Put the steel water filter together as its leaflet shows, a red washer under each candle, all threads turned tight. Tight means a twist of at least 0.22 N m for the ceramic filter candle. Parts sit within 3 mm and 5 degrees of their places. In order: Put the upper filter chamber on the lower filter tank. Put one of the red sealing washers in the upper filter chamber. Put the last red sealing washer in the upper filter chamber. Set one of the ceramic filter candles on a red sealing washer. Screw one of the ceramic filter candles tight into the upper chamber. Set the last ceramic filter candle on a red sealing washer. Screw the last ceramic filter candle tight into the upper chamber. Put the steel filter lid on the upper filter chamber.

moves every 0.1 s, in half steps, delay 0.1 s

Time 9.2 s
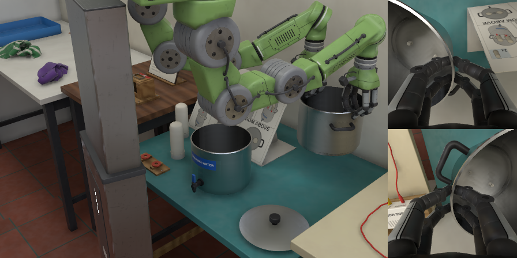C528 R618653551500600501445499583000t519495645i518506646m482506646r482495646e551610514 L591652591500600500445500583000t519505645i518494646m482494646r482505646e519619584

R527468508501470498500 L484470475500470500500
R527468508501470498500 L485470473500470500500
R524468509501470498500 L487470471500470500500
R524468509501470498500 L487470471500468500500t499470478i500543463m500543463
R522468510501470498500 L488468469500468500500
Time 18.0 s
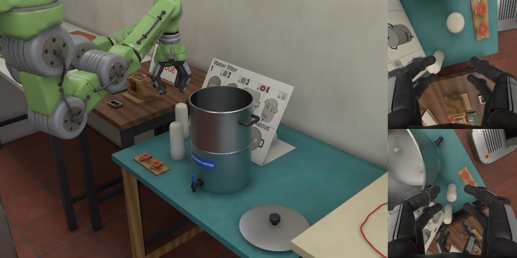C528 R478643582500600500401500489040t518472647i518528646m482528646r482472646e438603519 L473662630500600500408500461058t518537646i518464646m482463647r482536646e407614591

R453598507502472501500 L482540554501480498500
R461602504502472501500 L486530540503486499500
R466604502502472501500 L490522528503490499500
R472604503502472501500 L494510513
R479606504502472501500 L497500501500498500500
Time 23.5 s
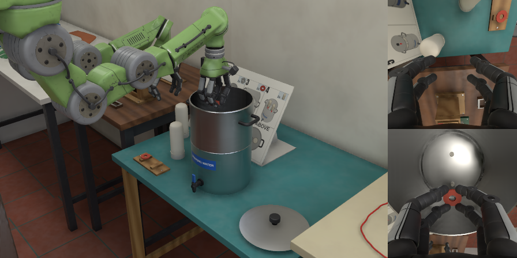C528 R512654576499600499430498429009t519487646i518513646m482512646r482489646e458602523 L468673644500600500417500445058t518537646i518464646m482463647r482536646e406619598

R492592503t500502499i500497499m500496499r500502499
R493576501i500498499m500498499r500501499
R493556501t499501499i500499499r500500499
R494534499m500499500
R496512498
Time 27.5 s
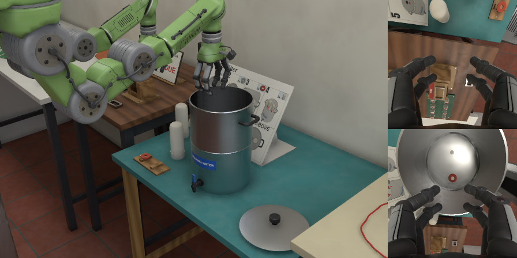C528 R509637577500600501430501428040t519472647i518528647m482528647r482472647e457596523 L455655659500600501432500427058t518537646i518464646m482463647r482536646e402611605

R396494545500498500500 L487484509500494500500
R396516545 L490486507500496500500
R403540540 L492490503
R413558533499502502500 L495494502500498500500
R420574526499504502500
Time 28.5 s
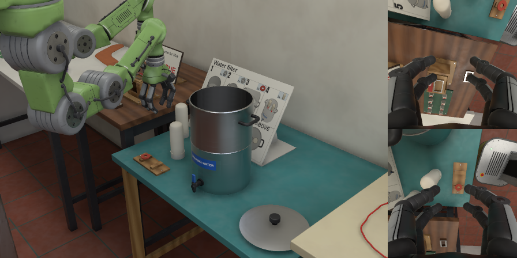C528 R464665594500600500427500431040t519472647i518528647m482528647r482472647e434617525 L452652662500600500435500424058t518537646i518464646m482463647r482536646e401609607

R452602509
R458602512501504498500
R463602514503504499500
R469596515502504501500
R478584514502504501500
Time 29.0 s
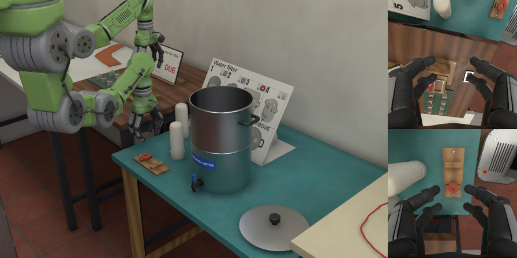C528 R453693598500600500425500434040t519472647i518528647m482528647r482472647e428631524 L452652662500600500435500424058t518537646i518464646m482463647r482536646e401609607

R486568511
R491550509
R496530505
hold
R501500498
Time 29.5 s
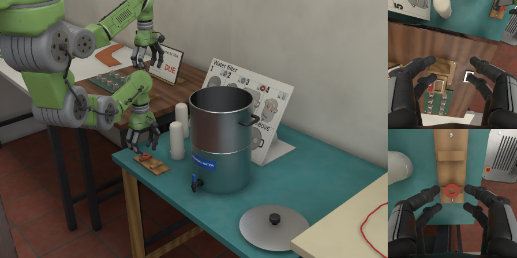C528 R449708601500600500424500435040t519472647i518528647m482528647r482472647e427635527 L452652662500600500435500424058t518537646i518464646m482463647r482536646e401609607

hold
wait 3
L500496496
hold
hold
hold
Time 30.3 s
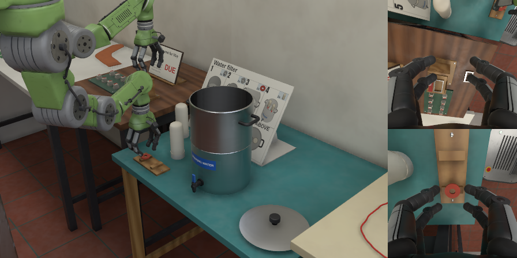C528 R450708601500600500424500435040t519472647i518528647m482528647r482472647e427635527 L452652662500600500435500424058t518537646i518464646m482463647r482536646e401609607

R502508496500502500500t500506500i500494500m500494500r500506500
R502520496t500512500i500489500m500489500r500511500
R500526496500502500500t500513500i500488500m500488500r500512500
R499526497t500502499i500497499m500497499r500503499
R499520497t500505498i500492498m500492498r500508498
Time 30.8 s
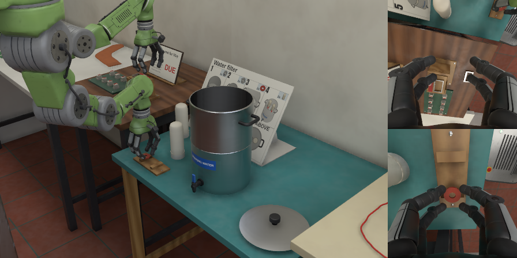C528 R450712601500600500423500436019t519484647i518518647m482518647r482482647e428635528 L453652662500600500435500424058t518537646i518464646m482463647r482536646e401609607

R499512497t500503500i500496500m500496500r500504500
Rt500504499i500496499m500496499r500504499
Rt500505499i500493498m500493498r500507498
Rt500509496i500487495m500488495r500512495
R499500497t500509497
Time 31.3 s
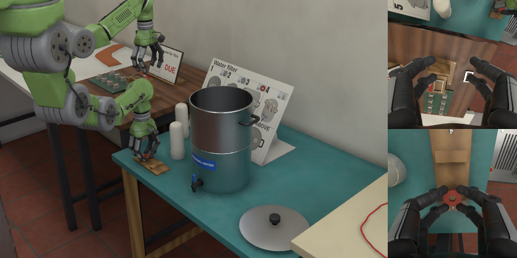C528 R450715601500600500423500436011t519487646i518514645m482513645r482487645e428636528 L452652662500600500435500424058t518537646i518464646m482463647r482536646e401609607

R499500497t500504499i500494498m500494498r500506498
Rt500503499
R499498497i500494498
R499496497t499505498i500493497m500494498r500507497
R499486497t499504499i500494498m500495499r500506498
R499468497
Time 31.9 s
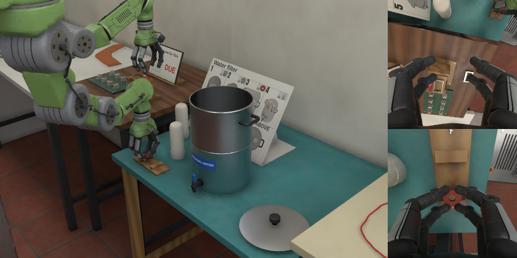C528 R450714601500600500423500436006t519489645i518511645m482510644r482489645e428636528 L452652662500600500435500424058t518537646i518464646m482463647r482536646e401609607

R502446495500506500500
R510420493500514500500t500502499i500496499m500497499r500503499
R518402489500528500500t500501500i500497500m500498500r500502500
R529394485500546500500i500498500m500499500r500501500
R538394480497562501500t499500500i500499500m500501500r500500501
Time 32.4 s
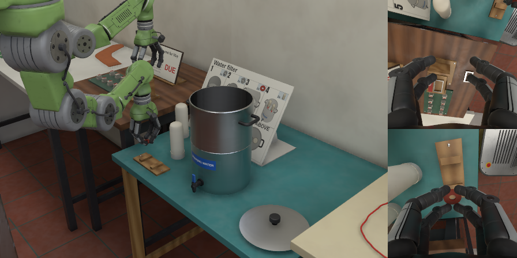C528 R453695599500600501414501449006t519489645i518511645m482509645r482491645e428634525 L452652662500600500435500424058t518537646i518464646m482463647r482536646e401609607

R544394476497572501500m500501500r500499500
R546394475497574501500t500499500m500501500
R545396474497576501500i500500501m500501500r500499500
R546394475498578499500m500501501r500499501
R549396474498578499500t500498501i500503501m500503501r500496501
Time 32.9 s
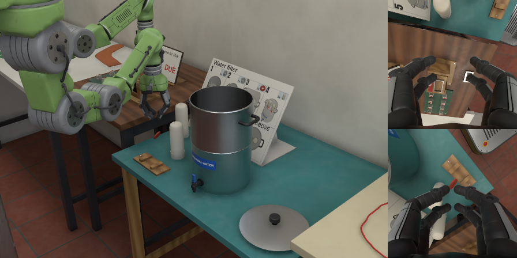C528 R465667593500600501401500514006t519488646i518511646m482510645r482490645e433626525 L453652662500600500435500424058t518537646i518464646m482463647r482536646e401609607

R553400471499580502500m500503501r500497501
R558404469499584502500
R563414467497586501500
R569426463498586499500
R574442459498586499500
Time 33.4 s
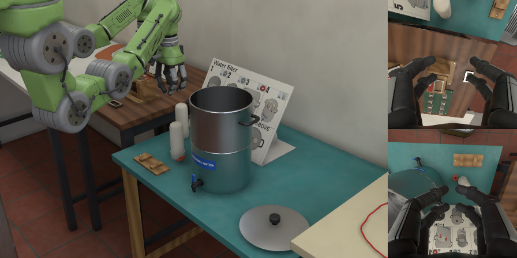C528 R480642586500600500438500579011t519487647i518513646m482513646r482487646e440610525 L453652662500600500435500424058t518537646i518464646m482463647r482536646e401609607

R576454458500584500500
R579466457500584500500
R584478455500584500500
R589490453500584500500
R592498452500584500500
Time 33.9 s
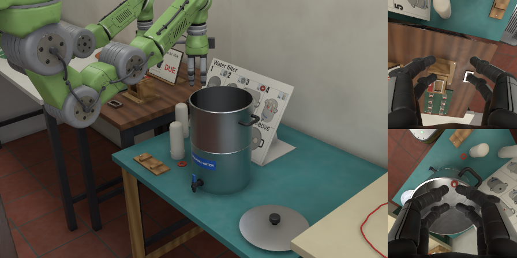C528 R502633575499600500514500599011t519487647i518513646m482513646r482487646e451598523 L452652662500600500435500424058t518537646i518464646m482463647r482536646e401609607

R589514453499580497500
R585532453499574497500
R563560463501554498500
R531590479501526498500
R507608490
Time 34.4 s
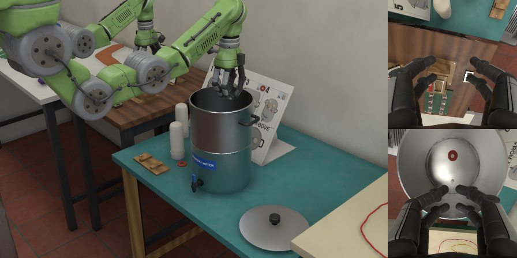C528 R524643565499600499570501572011t519487647i518513646m482513646r482487646e466604521 L453652662500600500435500424058t518537646i518464646m482463647r482536646e401609607

R499612493
R498604495
R500588496
R499570497
R497552497
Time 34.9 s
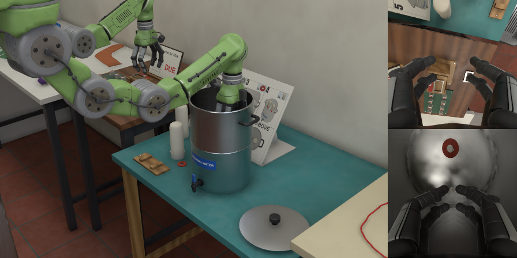C528 R525670563499600499571502571011t519487647i518513646m482513646r482487646e465623519 L453652662500600500435500424058t518537646i518464646m482463647r482536646e401609607

R497530497
R497512497
R496502498501500498500
hold
hold
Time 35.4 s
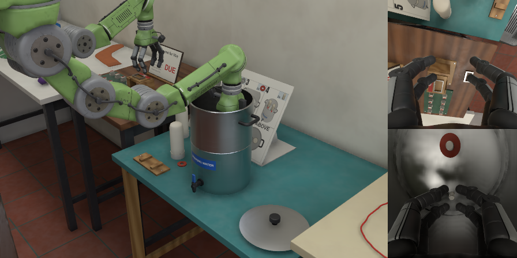C528 R525676563500600499570501571011t519487647i518513646m482513646r482487646e464627518 L453652662500600500435500424058t518537646i518464646m482463647r482536646e401609607

hold
hold
Re497472497
R497498497
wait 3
R496480498 L506506483500506500500
R496456498 L514514465500514500500
R495428502 L521520448500522500500
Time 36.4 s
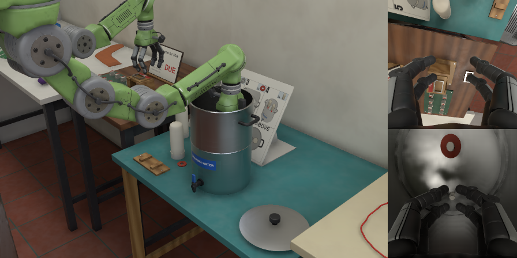C528 R524674563500600499570500571011t519487647i518513646m482513646r482487646e463627518 L453652661500600500434500425058t518537646i518464646m482463647r482536646e401609606

R491406505 L525524439500526500500
R488390508 L529530432500528500500
R484386510500498500500 L532532429500530500500
R481394509499486502500 L532532429500530500500
R478412505499468502500 L532532429500530500500
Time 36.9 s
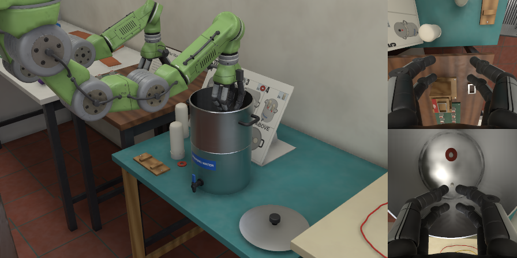C528 R522649565501600500570499572011t519487647i518513646m482513646r482487646e465615521 L461660645500600500418500443058t518537646i518464646m482463647r482536646e402615597

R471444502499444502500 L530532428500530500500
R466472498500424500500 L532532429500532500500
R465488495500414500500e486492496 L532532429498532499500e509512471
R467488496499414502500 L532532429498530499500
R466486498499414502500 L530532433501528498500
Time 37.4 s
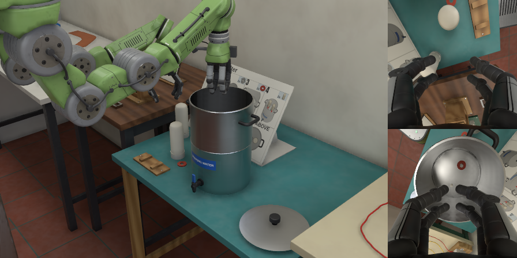C528 R515636566500600500522500598011t519487647i518513646m482513646r482487646e459602520 L470669626499600501405500470058t518537646i518464646m482463647r482536646e404620589

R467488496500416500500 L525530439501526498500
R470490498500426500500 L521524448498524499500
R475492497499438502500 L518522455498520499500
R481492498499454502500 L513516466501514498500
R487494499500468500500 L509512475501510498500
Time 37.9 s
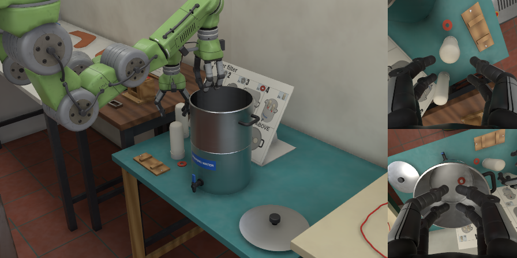C528 R507633566500600500452500588011t519487647i518513646m482513646r482487646e453597517 L478677611500600500400500493058t518537646i518464646m482463647r482536646e406624582

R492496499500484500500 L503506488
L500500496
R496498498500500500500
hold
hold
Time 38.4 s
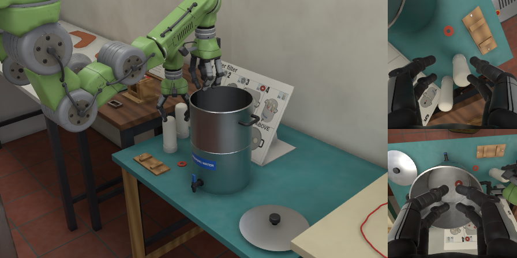C528 R506633566500600500439500579011t519487647i518513646m482513646r482487646e452596516 L479679607500600501400500497058t518537646i518464646m482463647r482536646e406625581

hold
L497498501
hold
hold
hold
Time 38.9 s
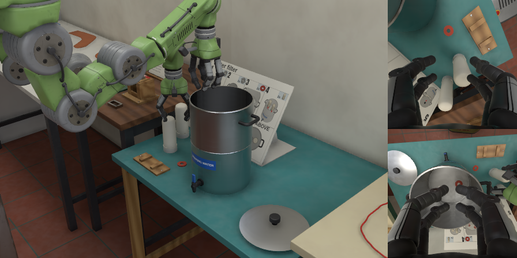C528 R506633565500600500439500579011t519487647i518513646m482513646r482487646e452596516 L479679608500600501400500497058t518537646i518464646m482463647r482536646e406625581

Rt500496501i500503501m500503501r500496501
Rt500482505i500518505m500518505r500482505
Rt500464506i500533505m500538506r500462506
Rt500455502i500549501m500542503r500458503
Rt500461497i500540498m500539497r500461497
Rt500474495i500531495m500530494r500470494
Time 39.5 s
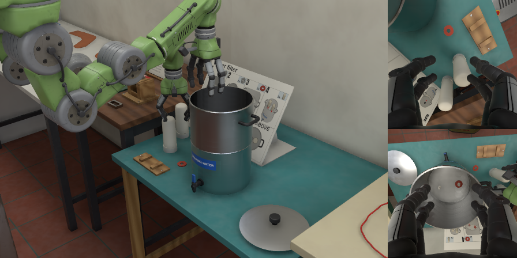C528 R506633565500600500439500579089t519447652i518551652m482550652r482450652e452596516 L479679608500600501400500497058t518537646i518464646m482463647r482536646e406625581

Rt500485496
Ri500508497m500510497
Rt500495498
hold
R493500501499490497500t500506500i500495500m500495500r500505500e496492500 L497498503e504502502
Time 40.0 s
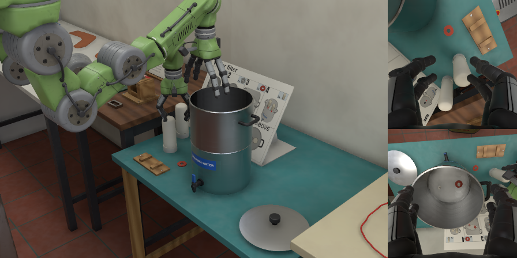C528 R506633565500600500439500579126t519425647i518573647m482574647r482426647e452596516 L479679608500600501400500497058t518537646i518464646m482463647r482536646e406625581

R483502503500470496500t500513500i500489500m500489500r500511500 L496494509500498500500
R473502507500448491500i500489500m500489500r500511500e477514498 L494490517500494500500
R463504510497430488500t500509499i500490499m500490499r500510499e470526498 L495488522500492500500e505486513
R455504513493420486500t500506499i500490499m500490499r500510499e465528500 L493486525500490500500e505482513
R452504514491416485500t500506500i500489500m500489500r500510500e465530500 L493482530500490500500
